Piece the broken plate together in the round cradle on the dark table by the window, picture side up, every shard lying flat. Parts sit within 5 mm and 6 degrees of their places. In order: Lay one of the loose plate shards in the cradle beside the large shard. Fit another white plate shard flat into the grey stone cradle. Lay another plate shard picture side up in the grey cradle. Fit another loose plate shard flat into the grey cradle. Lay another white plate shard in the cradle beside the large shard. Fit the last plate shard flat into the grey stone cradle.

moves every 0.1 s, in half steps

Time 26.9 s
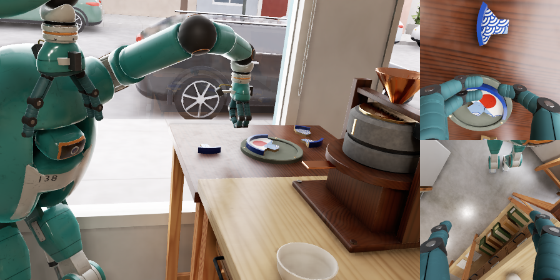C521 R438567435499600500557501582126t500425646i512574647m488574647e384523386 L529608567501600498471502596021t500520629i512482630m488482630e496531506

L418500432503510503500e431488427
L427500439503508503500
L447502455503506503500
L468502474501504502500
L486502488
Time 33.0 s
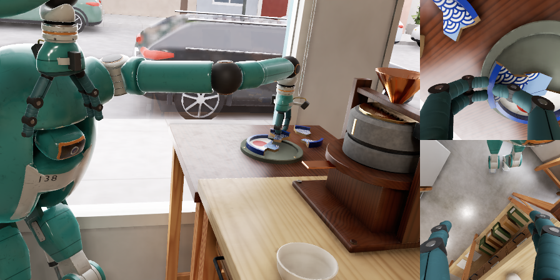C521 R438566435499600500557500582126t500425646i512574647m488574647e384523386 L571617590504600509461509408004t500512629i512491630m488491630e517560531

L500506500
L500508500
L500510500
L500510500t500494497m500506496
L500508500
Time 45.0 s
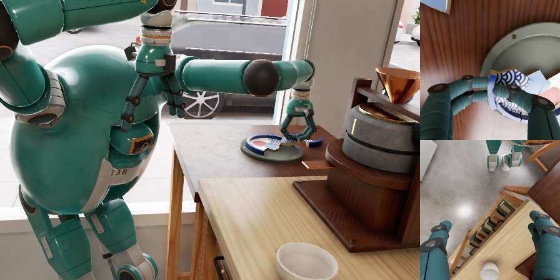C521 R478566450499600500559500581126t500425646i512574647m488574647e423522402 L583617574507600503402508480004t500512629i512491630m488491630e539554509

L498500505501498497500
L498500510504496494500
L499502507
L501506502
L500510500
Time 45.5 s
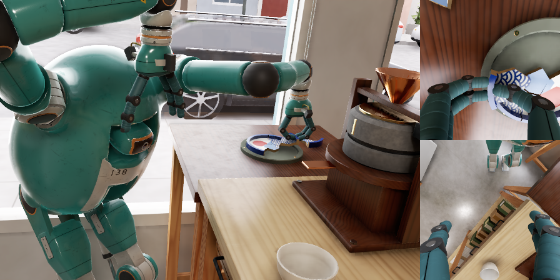C521 R478566450499600500559500581126t500425646i512574647m488574647e423522402 L583617575510599505403511478004t500512629i512491630m488491630e538555508

L500510500
L500508500
L500508500
L500510500
L500510500
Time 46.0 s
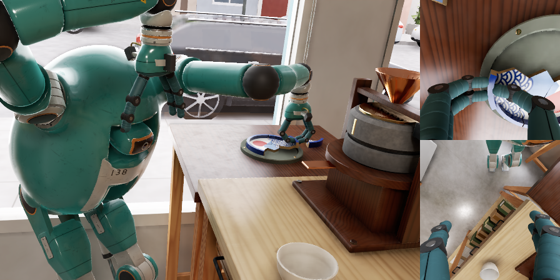C521 R478566450499600500559500581126t500425646i512574647m488574647e423522402 L583620575510599505403511478004t500512629i512491630m488491630e538557508

L499506498500502500500
L497504499500506500500
L496502500500506500500
L497502499
L499504498500502504500
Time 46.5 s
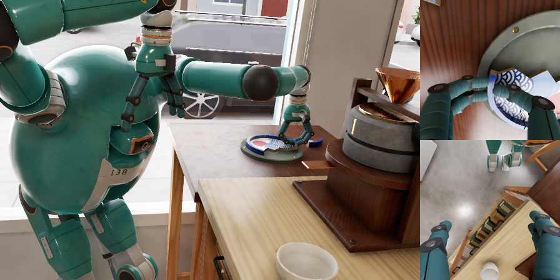C521 R478566450499600500559500581126t500425646i512574647m488574647e423522402 L582621575510599504402511482004t500512629i512491630m488491630e538557508

L503508501498500510500
L502508506496496512500
L501506508496492510500
L500504506499492507500
L501504502
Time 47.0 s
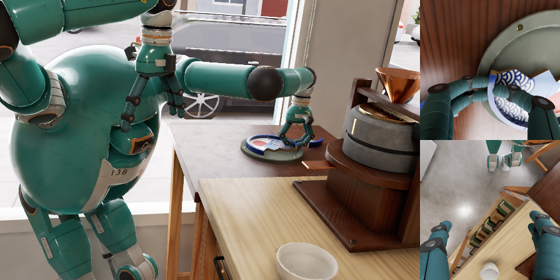C521 R478566450499600500559500581126t500425646i512574647m488574647e423522402 L583623576501600502403502478004t500512629i512491630m488491630e542558511

L500502500500500500500
hold
hold
Lt500495498i500505498m500505497
Lt500498499i500502499m500502499
L500496500t500501500i500499500m500499500
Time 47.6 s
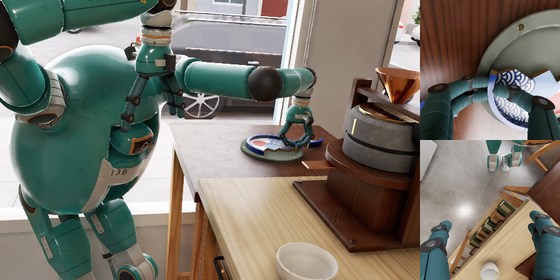C521 R478566450499600500559500581126t500425646i512574647m488574647e423522402 L583623576501600502403502478004t500512629i512491630m488491630e542558511

L500492500t500502500i500498500m500498500
L500482500t500503500i500497500m500497500
L501470497500502500500t500504500i500496500m500496500
L511456489500510500500t500506500i500492500m500492500
L524446479500522500500
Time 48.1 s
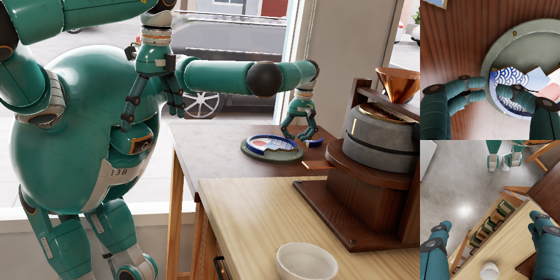C521 R478566450499600500559500581126t500425646i512574647m488574647e423522402 L583617575501600502402502481014t500517629i512486630m488487630e541555511

L542448461501542502500t500503500e491466499
L560458442501560502500e494470502
L576476427499572503500e500484506
L582492422498578501500e506498508
L584500422498582501500e513502516
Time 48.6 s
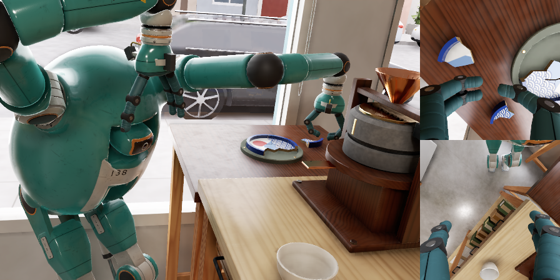C521 R478566450499600500559500581126t500425646i512574647m488574647e423523402 L603608557501600501410500543022t500520629i512481630m488482630e541550512

L582502422498582501500e521508524
L578500426498578501500e526508532
L570502434498570501500e531510539
L552502452498550501500
L531502470497530499500
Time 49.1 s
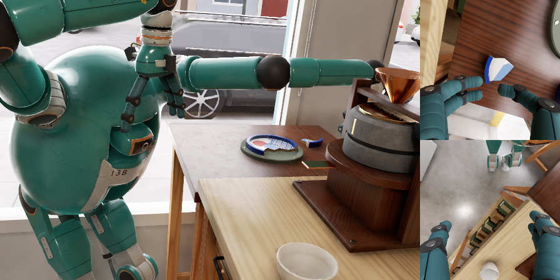C521 R478567450499600500559500581126t500425646i512574647m488574647e423523402 L620608541499600501450499587022t500520629i512481630m488481630e548552521

L514498486497514499500
L505500496
hold
hold
L494516500500498500500
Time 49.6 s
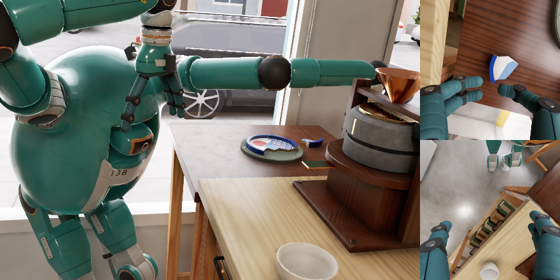C521 R478566450499600500559500581126t500425646i512574647m488574647e423523402 L622608540500600500453500589022t500520629i512481630m488481630e549553522

L491530499502498499500
L494538500
L498538501
L499544503
L500544500
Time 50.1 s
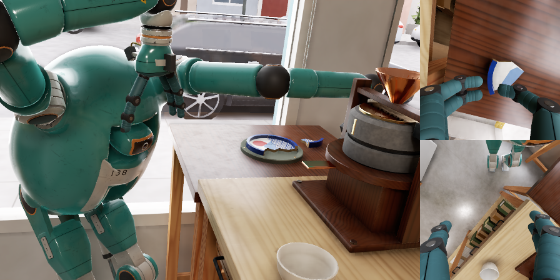C521 R478566450499600500559500581126t500425646i512574647m488574647e423523402 L620619540500600501453499588022t500520629i512481630m488481630e548558519

L500538500e504514500
L500528500
L501516502
L500512500
hold
